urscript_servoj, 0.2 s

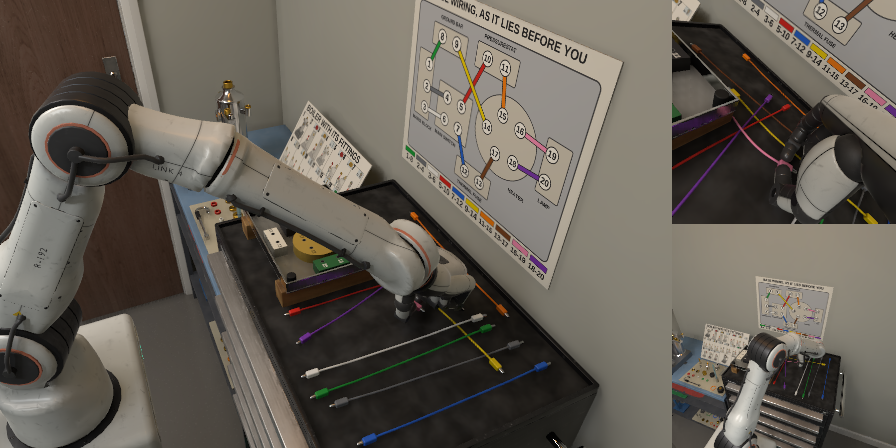R joints 20 22 104 41 46 -88, 668 -74 13, -1 14 -99, 93 36 4, 0, tips 24 52 154, 26 80 156, 9 63 93, -14 60 83, -31 58 75. Torso joints 527. Base. Camera 238 -651 740, 34 72 -60, 91 -42 0
servoj([0.3476, 0.3826, 1.8103, 0.7086, 0.7955, -1.5409])
rq_move(255)
set_thumb([0.024, 0.052, 0.154])
set_index([0.026, 0.080, 0.156])
set_middle([0.009, 0.063, 0.093])
set_ring([-0.014, 0.060, 0.083])
set_little([-0.031, 0.058, 0.075])
set_torso([0.527])
set_base([0.000, 0.000, 0.0000])

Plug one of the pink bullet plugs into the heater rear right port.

servoj([0.3834, 0.4189, 1.7882, 0.6933, 0.8592, -1.6311])
set_thumb([0.025, 0.057, 0.152])
set_index([0.027, 0.075, 0.153])
set_middle([0.009, 0.064, 0.090])
set_ring([-0.014, 0.061, 0.080])
set_little([-0.031, 0.059, 0.073])
set_base([0.000, 0.000, 0.0001])
